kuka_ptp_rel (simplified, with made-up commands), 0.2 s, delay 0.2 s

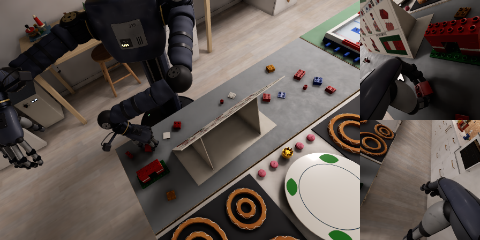R joints 85 43 -52 92 -112 92 -154, 610 -226 334, 0 0 -100, 97 25 0, 96, tips 15 -12 123, 21 106 124, 4 106 125, -13 107 122, -28 104 102. L joints 78 -2 -103 76 69 -110 159, 495 3 18, 0 0 -100, -18 -98 0, 26, tips 15 -25 124, 23 -67 125, 6 -66 125, -10 -40 61, -21 -40 55. Torso joints 667. Base. Camera 893 267 796, -55 -12 -83, 4 98 -17

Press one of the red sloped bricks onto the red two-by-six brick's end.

R: PTP_REL {A1 0.00, A2 -0.03, A3 -0.02, A4 -0.11, A5 -0.01, A6 -0.03, A7 -0.06}
L: PTP_REL {A1 1.58, A2 0.99, A3 -0.58, A4 0.63, A5 -1.61, A6 1.79, A7 -5.49}
L: GRIP(11.4)
L: SET_ring({ring_x 0.1, ring_y -0.4, ring_z -1.2})
